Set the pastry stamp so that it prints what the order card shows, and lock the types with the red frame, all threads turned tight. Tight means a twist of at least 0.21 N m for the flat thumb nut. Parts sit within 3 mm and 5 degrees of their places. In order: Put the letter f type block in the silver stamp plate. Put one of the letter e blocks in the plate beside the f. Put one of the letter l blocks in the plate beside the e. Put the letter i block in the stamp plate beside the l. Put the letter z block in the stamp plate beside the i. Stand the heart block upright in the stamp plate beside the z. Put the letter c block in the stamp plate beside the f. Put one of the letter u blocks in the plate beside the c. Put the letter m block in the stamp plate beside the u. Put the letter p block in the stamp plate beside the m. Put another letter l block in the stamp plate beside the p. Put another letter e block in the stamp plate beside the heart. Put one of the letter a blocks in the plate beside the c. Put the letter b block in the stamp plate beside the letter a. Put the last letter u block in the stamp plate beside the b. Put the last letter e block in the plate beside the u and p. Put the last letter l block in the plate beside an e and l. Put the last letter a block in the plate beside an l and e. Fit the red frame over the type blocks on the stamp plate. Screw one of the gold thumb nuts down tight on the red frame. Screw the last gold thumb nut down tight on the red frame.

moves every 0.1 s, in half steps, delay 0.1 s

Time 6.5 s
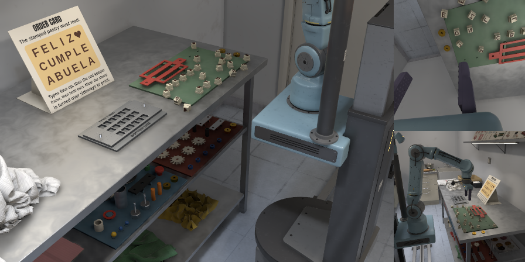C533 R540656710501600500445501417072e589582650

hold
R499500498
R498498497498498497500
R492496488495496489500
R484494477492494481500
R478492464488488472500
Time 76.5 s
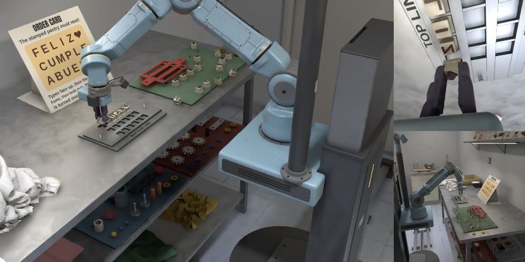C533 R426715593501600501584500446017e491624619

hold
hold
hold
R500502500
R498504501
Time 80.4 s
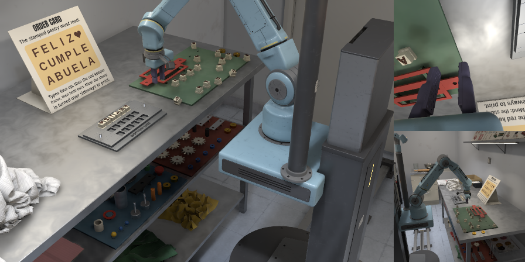C533 R471710658500600500420500441027e525603636

R570500605500588500500e533500531
R571500607500588500500
R569500603500586500500
R568500602500586500500
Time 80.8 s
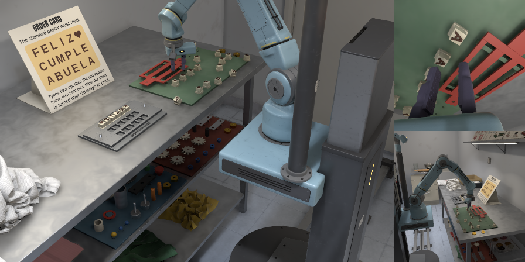C533 R486710681499600500400499504027e531603642

R560502590497574499500
R551502574497562499500
R534506549500542500500
R519508528502524499500
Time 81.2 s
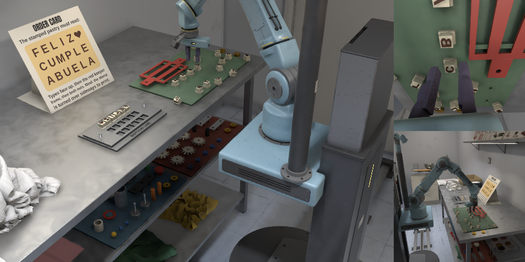C533 R498711697499600499413500549027e533606648

R506508513502510499500
R499504503
hold
hold
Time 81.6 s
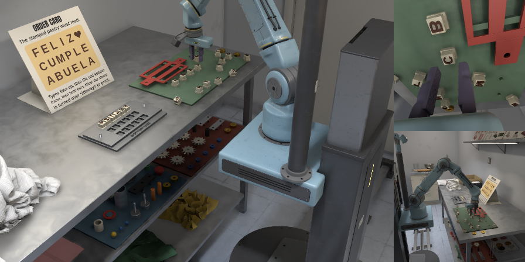C533 R498712699500600500415500553027e533607648

R500500500
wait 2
R503506498500502500500
R505512497500504500500
R503520498
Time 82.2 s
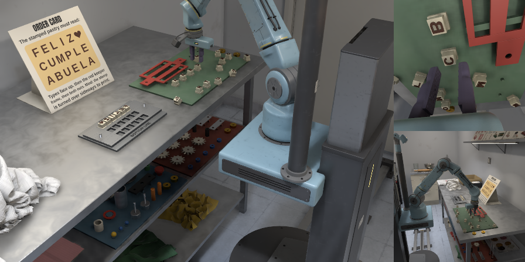C533 R499714698500600500416500554027e532607648

R502526499
R502526499
R502522499501502502496
R503514498
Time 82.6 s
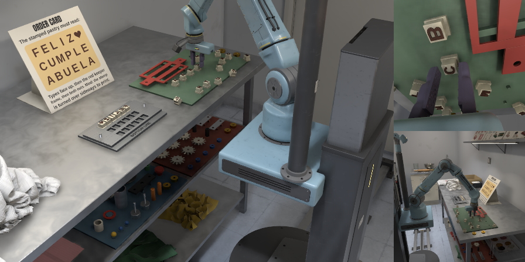C533 R499718698499600500416499555026e531609650

R503508498500500500500
hold
R502500499
R502500499500500500487
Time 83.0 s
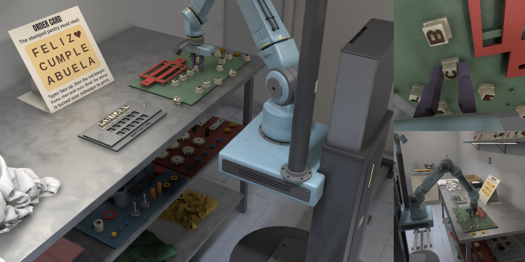C533 R500719698499600500416499555021e531610651

hold
hold
hold
hold
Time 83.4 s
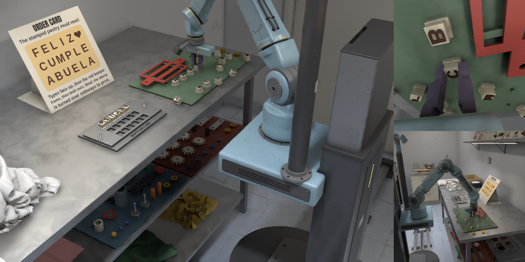C533 R500719698499600500416499555017e531609651

hold
R498490501
R500476500
R499462498
R495456493
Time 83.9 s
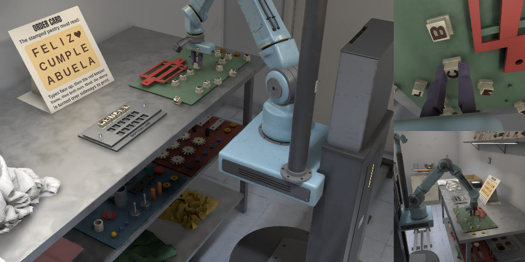C533 R500715698499600500416499555017e532607649

R485462479
R474474459
R459486433e488482465
R447496415
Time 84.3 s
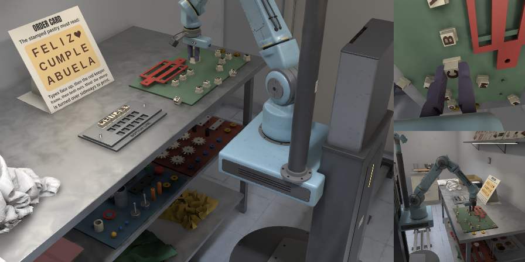C533 R493708686499600500416499555017e532603641

R439500404
R433500396
R436500396
R437500398
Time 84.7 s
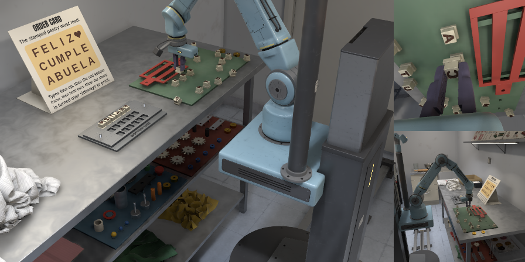C533 R478709664499600500417499555017e524600630

R436500396
R433500396
R433500396e469504456
R435500394
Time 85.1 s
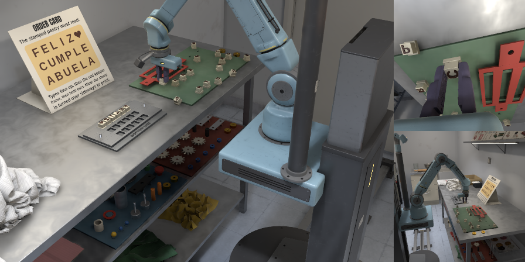C533 R465709644499600500417499555017e517600618

R436500396
R436500401
R443500410
R453500425
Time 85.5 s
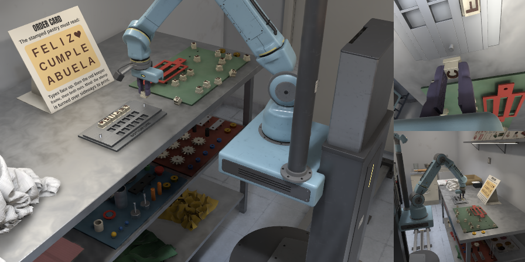C533 R452709623499600500417499555017e510602608

R469504448
R484510473
R492518488
R496526498
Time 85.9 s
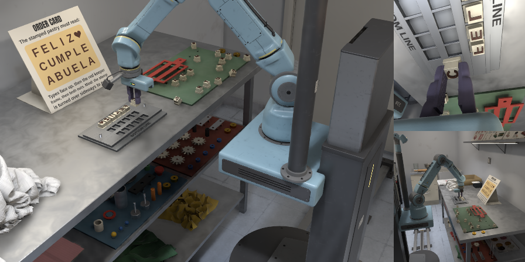C533 R447712615499600500416499555017e506604604

R500524500
R501518502
hold
R500504500
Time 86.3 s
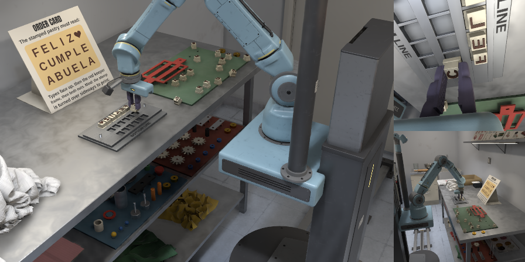C533 R447715615499600500417499555017e504606604

R500500500
hold
R500500500
R499504498
R501508497
R499510498
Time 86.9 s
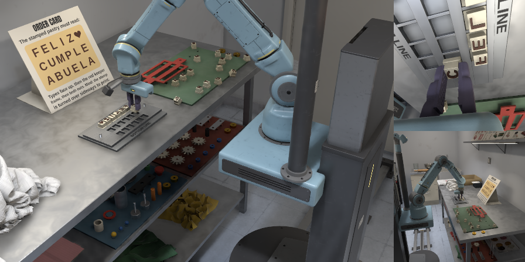C533 R447716615499600500416499555017e503607604

R500510500
R500510500
R502508499
R500510500
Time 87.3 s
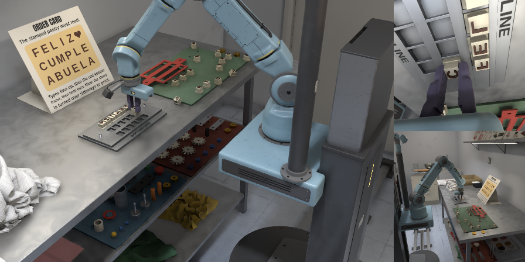C533 R447717615499600500417499555017e502608604

R500510500
hold
hold
hold
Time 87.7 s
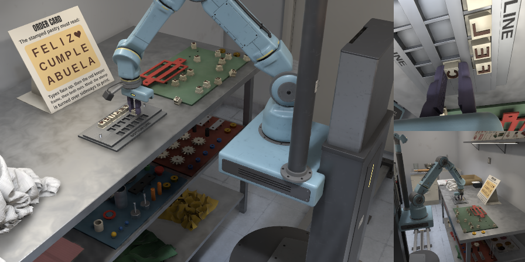C533 R447719615499600500416499555017e502608604

R500500500500500500510
R500500500500500500506
hold
hold
hold
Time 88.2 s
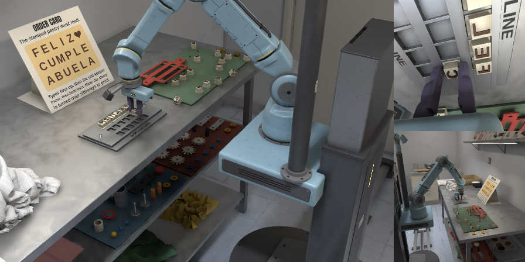C533 R447719615499600500416499555023e502608604

hold
R498490501
R497478502
R499468503501498502500
R505464507501494502500
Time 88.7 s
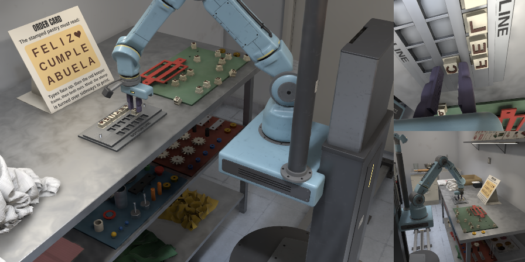C533 R446715615499600500416498554023e504606604

R520470515501484502500
R541482528504472502504
R566490547506454505500
R584496559510440508500e564464543
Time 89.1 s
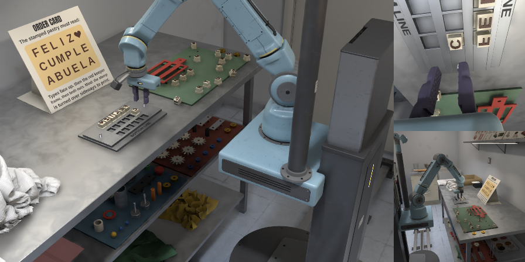C533 R455710621496600503406495534027e512600608

R595498568512432506500
R598500571513428505500
R599500573515428504500
R599500573517428503500
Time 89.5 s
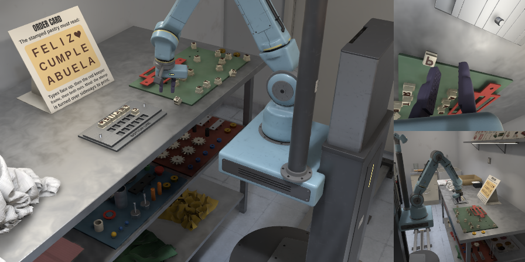C533 R480710638487599509404490474027e528594617

R593498567517432503500
R586498562517438503500
R579500558517444500500
R573500554517448500500
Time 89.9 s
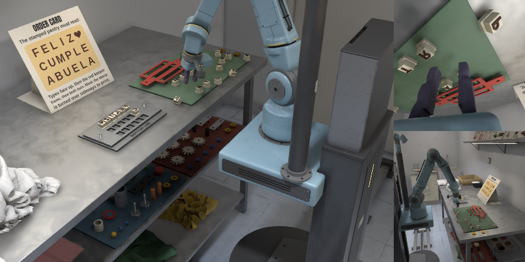C533 R498710651480597514427495432027e542590624

R567498551516452499500
R567498548516452499500
R564500548516454499500
R564500548516456499500
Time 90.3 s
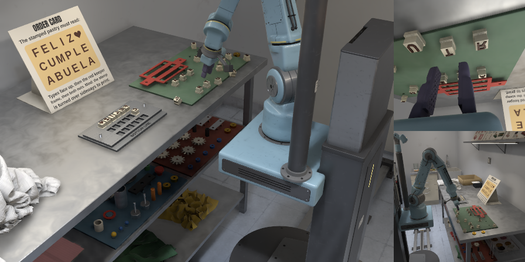C533 R512710662475595517455505411027e555590629

R563500546516456499500
R562500545516458499500
R561498546518458498500
R561500546518458498500
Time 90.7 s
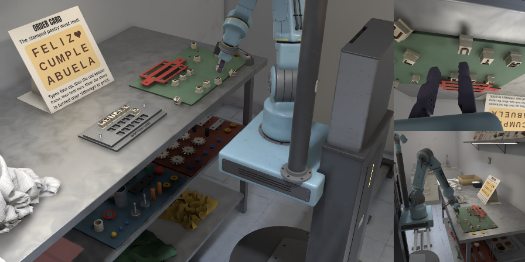C533 R526710672471593521487518402027e569591635

R566504550520456498500
R563508546520458498500
R543514531513472498500
R524518517508484497500
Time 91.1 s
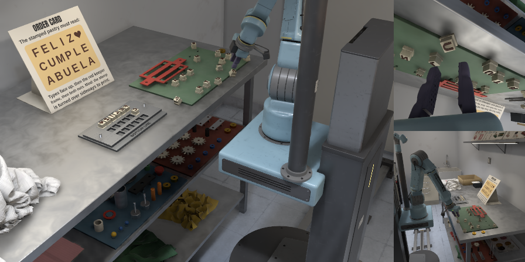C533 R537712680467591523513529405027e583594640

R507518507e486506512
R503512501e487504509
R503506501e492502506
Re496500501
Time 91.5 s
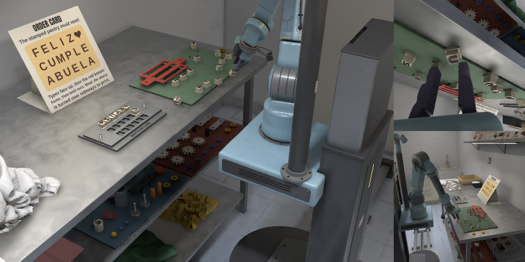C533 R538714680467591524515530406027e581595642

hold
hold
R499506498
R496514498500498500500
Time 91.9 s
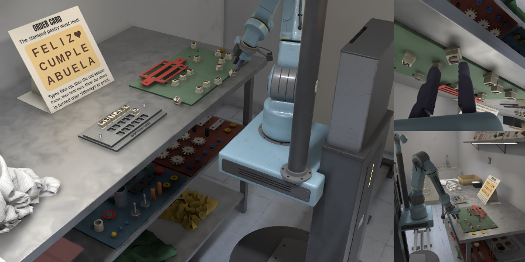C533 R538715680467591524515530406027e580595642

R493520500
R492522503
R492522506
R493520507500500500496
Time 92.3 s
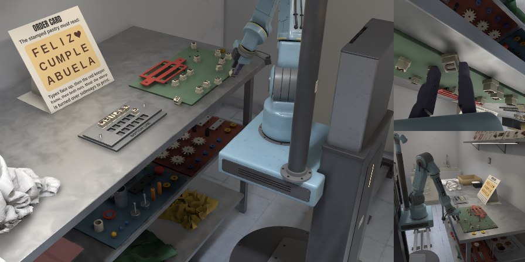C533 R536719681466591523516530406027e574597646

R496512508
R497506507
hold
hold
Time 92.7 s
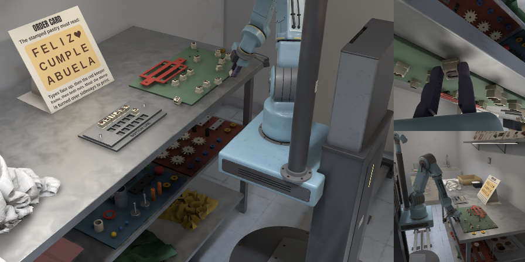C533 R536721682466591523516530406023e572599649

R500500500500500500487
hold
hold
hold
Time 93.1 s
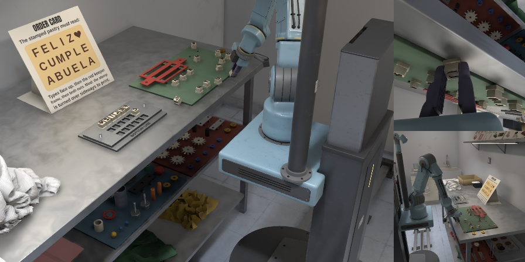C533 R536721682466591523516530406017e572599649

hold
hold
R500488500
R499474498
R499460498
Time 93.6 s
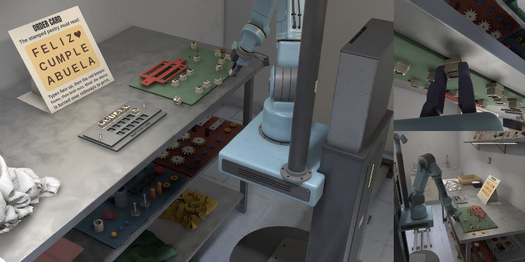C533 R535717682467591523516530406017e575597646

R495454496498504501500
R483454485494514502500
R464464472487522502500
R444480458482534502500
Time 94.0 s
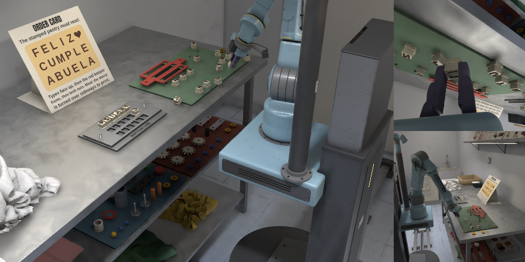C533 R531709679468592522506525403017e580593639

R436494449481544504500e431482477
R429498442480548502500e424486477
R429500442480550502500e426490478
R427502443481548501500e434496482
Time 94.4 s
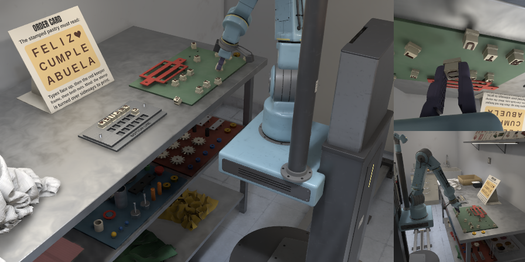C533 R515708666474595518468509406017e565590634

R427502443481550501500e441500485
R428500441481554501500e441500485
R425500437481554501500
R424502438483554500500
